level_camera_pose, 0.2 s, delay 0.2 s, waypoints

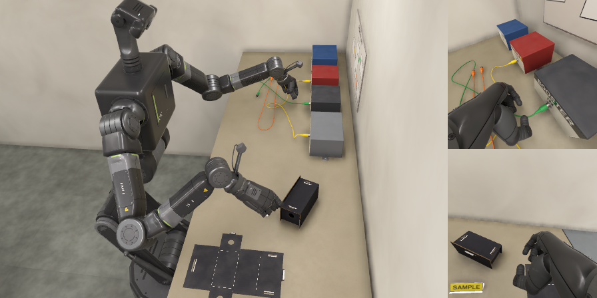R 68 939 882, 21 91 37, 86 0 -50, 12, tips 17 28 106, 18 66 107, 6 44 74, -10 40 66, -22 39 60. L 269 1056 1668, 33 90 -28, -28 -19 -94, 12, tips 18 -28 107, 17 -66 108, 7 -43 74, -10 -40 66, -22 -39 60. Base. Camera 1112, -4 63 78, 100 7 0
R517735471521591537586500450012t500500500i500500500m500500500r500500500l500500500 L567764667533590472472481406012t500500500i500500500m500500500r500500500l500500500 B500500500

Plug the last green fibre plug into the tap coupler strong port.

Rl501500500 L557758676524591465442485420013t500501500i500499500m500500501
